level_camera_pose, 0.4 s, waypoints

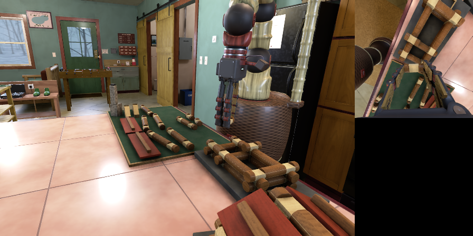R 159 191 621, -2 100 1, -60 0 -80, 54. Camera 331, 0 30 95, 100 -1 0
R540548405498600501440500420054

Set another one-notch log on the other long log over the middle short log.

R536552390498600502412500453045
